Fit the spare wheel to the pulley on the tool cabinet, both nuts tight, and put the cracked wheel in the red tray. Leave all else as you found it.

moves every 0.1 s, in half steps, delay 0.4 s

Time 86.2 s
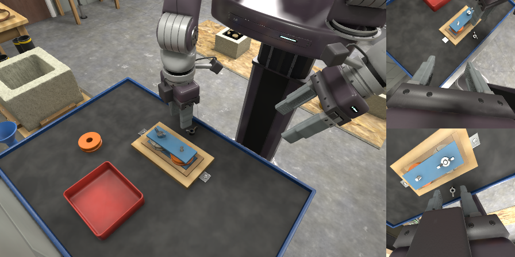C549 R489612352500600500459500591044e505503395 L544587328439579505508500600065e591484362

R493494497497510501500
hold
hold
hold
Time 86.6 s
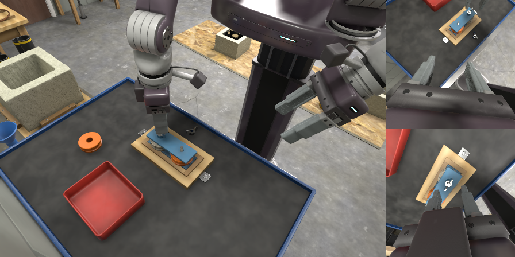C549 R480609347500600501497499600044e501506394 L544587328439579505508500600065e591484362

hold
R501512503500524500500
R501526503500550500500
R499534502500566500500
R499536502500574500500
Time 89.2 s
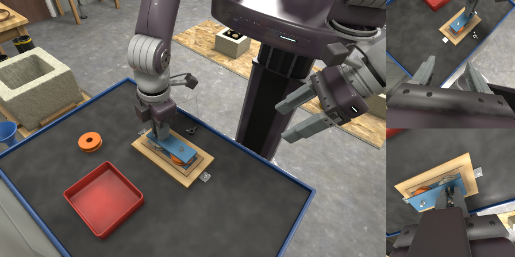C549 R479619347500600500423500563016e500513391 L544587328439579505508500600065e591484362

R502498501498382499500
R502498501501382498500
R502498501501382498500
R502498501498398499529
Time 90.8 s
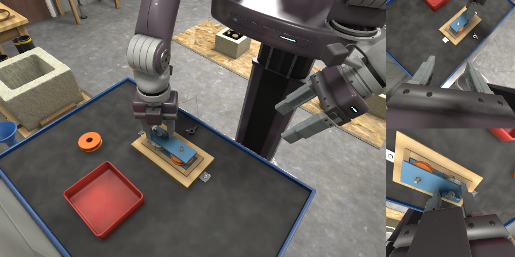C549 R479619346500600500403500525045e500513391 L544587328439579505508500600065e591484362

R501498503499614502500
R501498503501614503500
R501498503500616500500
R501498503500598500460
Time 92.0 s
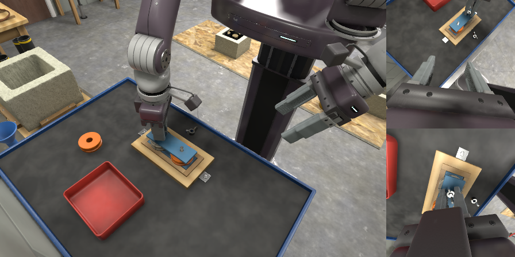C549 R480619347500600500494500600016e500513392 L545587328438579505508500600065e591484362

R500498500499386497500
R500498500499386497500
R500498500498386499500
R500498500498386499500
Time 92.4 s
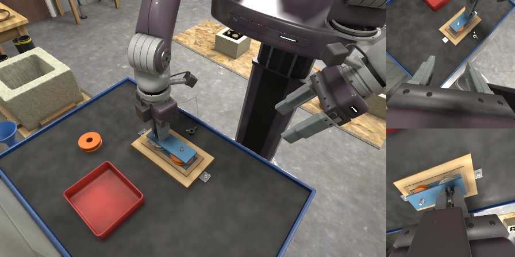C549 R479619347500600500419500559016e500513392 L544587328439579505508500600065e591484362

R500498500498386499500
R502498501498384499500
R502498501498386499500
R502498501500394500500
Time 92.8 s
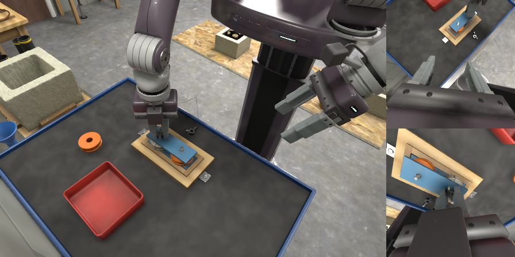C549 R479619347500600500403500476016e500513392 L544587328439579505508500600065e591484362

R502498501500432500500
hold
hold
hold
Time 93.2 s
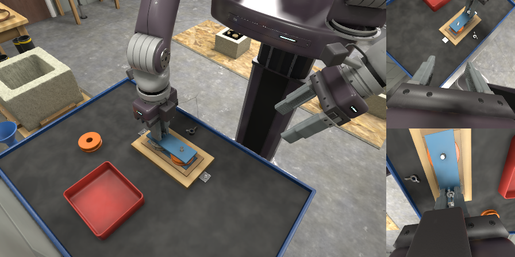C549 R479619347500600500455500411016e500513392 L544587328439579505508500600065e591484362

R502500501500548500529
R502500501500598500500
R502500501500616500500
R501498503500616500500
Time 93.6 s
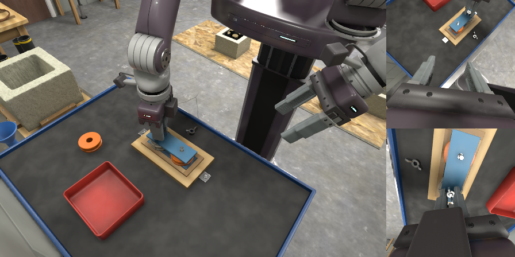C549 R479619347500600500474500404016e500513392 L544587328439579505508500600065e591484362

R500498504500616500500
R500498504500614500500
R501498503500614500500
R501498503502616501500
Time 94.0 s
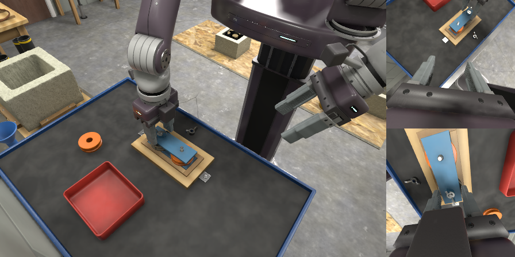C549 R479619346500600500419500442045e500513392 L544587328439579505508500600065e591484362

R501498503502614501500
R501498503499612502500
R501500503499614502500
R501498503500614500500
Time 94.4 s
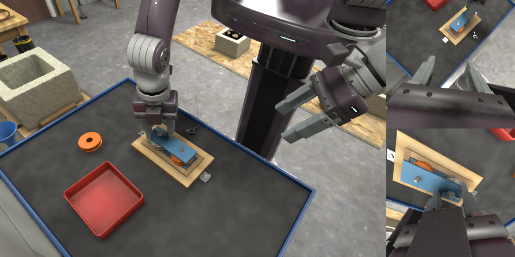C549 R479619346500600500403500526045e500513392 L544587328439579505508500600065e591484362

R499498502500614500500
R499498502500614500500
R500498504502614501500
R500498504501600503460
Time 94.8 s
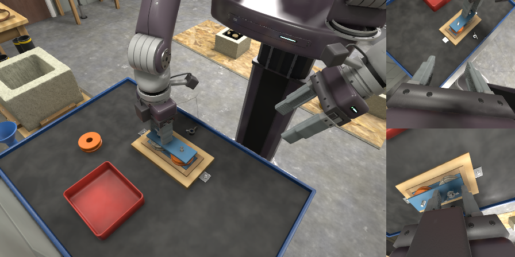C549 R480619346500600500458500591045e500513392 L544587328439579505508500600065e591484362

R501498503499518502460
R501498503498432499460
R501498503499392497483
R501498503500384500500
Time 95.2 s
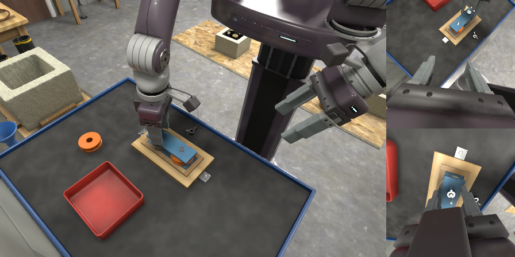C549 R479619347500600501540499592045e500513392 L544587328439579505508500600065e591484362

R501498503500384500500
R501498503499384497500
R501498503499386497500
R499498502500386500500
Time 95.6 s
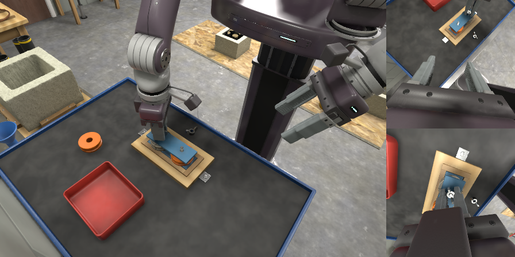C549 R479619347500600500494500600016e500513392 L544587328439579505508500600065e591484362

R499498502500384500500
R501498503498384499500
R501498503499384497500
R501498503501386498500
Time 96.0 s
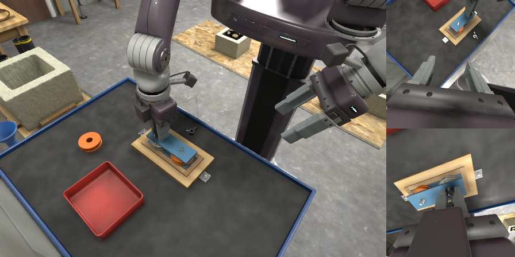C549 R479619347500600500420500559016e500513392 L544587328439579505508500600065e591484362

R501498503500388500500
R501498503498386499500
R501498503498384499500
R501498503500400500529
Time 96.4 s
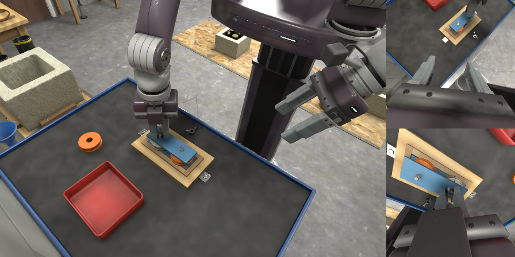C549 R479619347500600500403500476016e500513392 L544587328439579505508500600065e591484362

R501498503500482500500
R501498503500568500500
R499498502500608500500
R499498502500616500500
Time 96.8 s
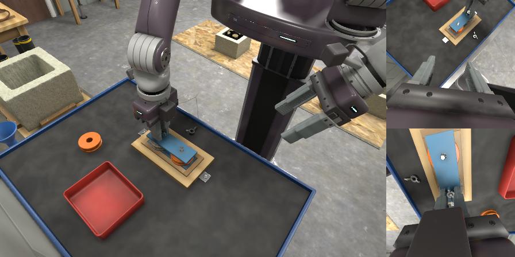C549 R479619346500600500455500411016e500513392 L544587328439579505508500600065e591484362

R499498502500616500500
R501498503501616503500
R501498503501614503500
R501498503500614500500
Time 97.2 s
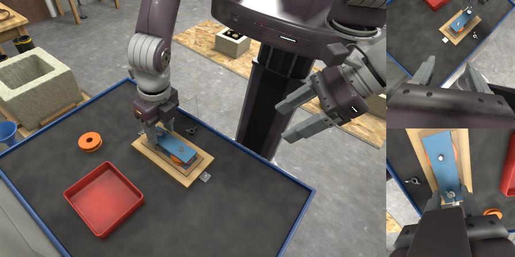C549 R479619346500600500419500442045e500513392 L544587328439579505508500600065e591484362

R501500503500614500500
R501500503500614500500
R499498502499616502500
R499498502499614502500
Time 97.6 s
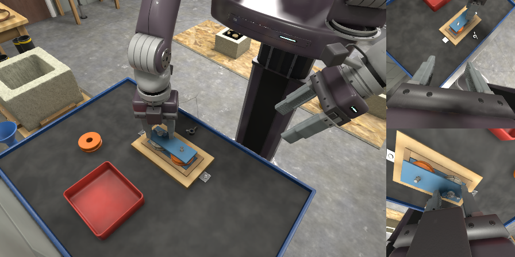C549 R480619346500600500403500526045e500513392 L544587328439579505508500600065e591484362

R501498503500614500500
R501498503500614500500
R501498503500614500500
R501498503500606500500
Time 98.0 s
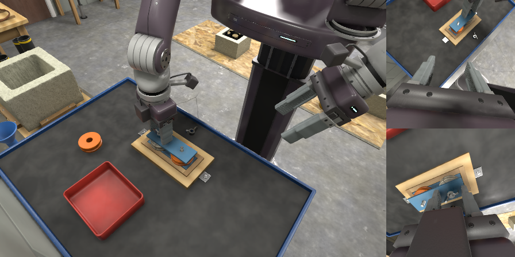C549 R479619346500600500457500590045e500513392 L544587328439579505508500600065e591484362

R498498504499566502500
R499498502499524502500
R501498503500504500500
hold
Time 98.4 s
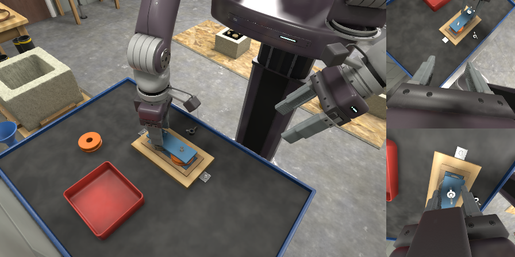C549 R480619346500600500541500591045e500513392 L544587328439579505508500600065e591484362

R501498503500490500460
R501498503500450500460
R501498503500408500460
R499498502498390499500
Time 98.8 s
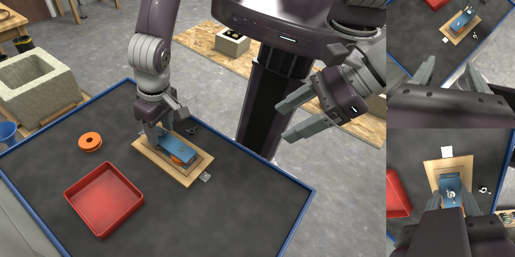C549 R479619346500600500558500581045e500513392 L544587328439579505508500600065e591484362

R499498502499386497500
R499498502501384498500
R499498502500386500500
R499498502498386499500
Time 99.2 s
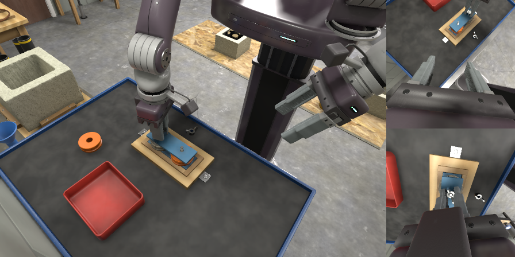C549 R480619346500600500515500599016e500513392 L544587328439579505508500600065e591484362

R499498502498386499500
R499498502500386500500
R499498502500384500500
R499498502498384499500
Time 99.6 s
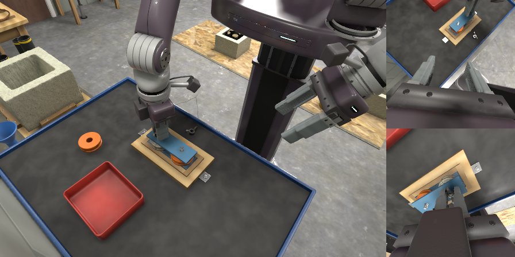C549 R480619347500600500434500575016e500513392 L544587328439579505508500600065e591484362

R501498503498386499500
R501498503500384500500
R501498503501384498500
R501498503501386498500
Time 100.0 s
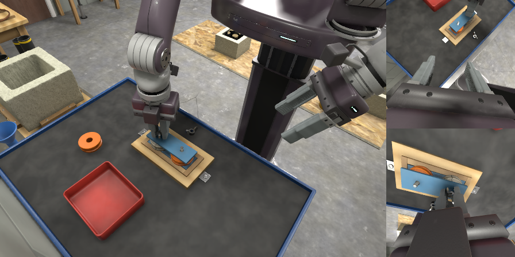C549 R479619347500600500400500498016e500513392 L544587328439579505508500600065e591484362

R501498503498402499529
R501498503500482500500
R501498503500568500500
R501498503500608500500
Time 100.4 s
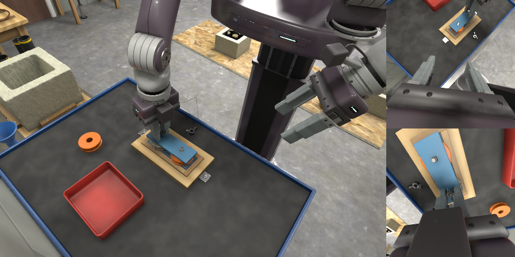C549 R479619347500600500438500422016e500513392 L544587328439579505508500600065e591484362

R499498502500616500500
R499498502502614501500
R501500503502614501500
R501500503499614502500
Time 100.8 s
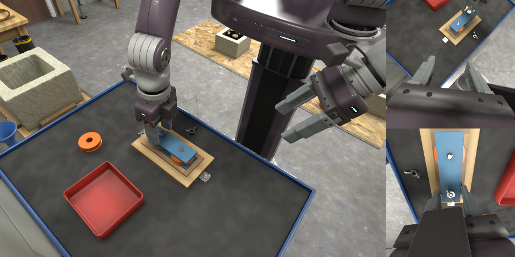C549 R480619346500600500433500426045e500513392 L544587328439579505508500600065e591484362

R501498503499614502500
R501496503500614500500
R501498503500614500500
R499498502500616500500
